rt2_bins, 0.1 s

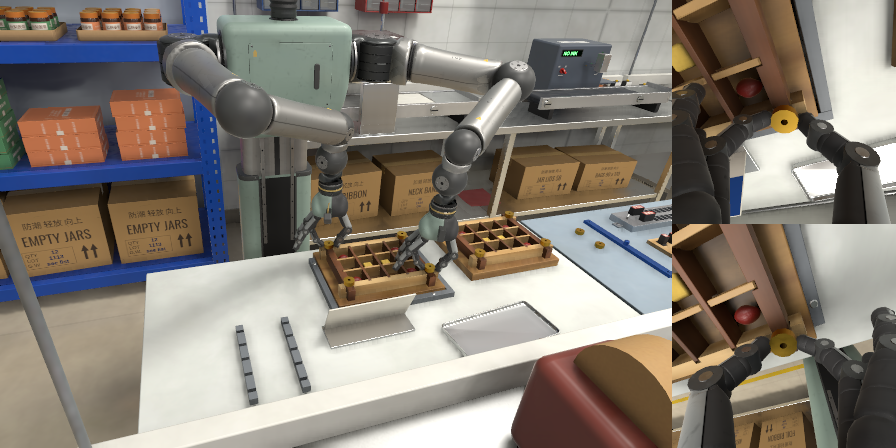R 260 71 74, 1 1 -100, -29 -96 -1, 21, tips 0 -21 145, 23 84 143, 0 18 146, -23 85 142. L 423 283 73, -1 -4 -100, 39 92 -4, 22, tips 0 21 145, 23 -78 145, 0 -18 146, -23 -85 142. Base. Camera 1214 -246 713, -82 29 -50, 31 95 4

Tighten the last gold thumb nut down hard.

0 127 128 128 128 128 84 242 128 128 128 128 128 128 128 128 128 128 127 128 128 128 128 127 128 83 242 128 128 128 128 128 128 128 128 128 128 128 128 128 128 128
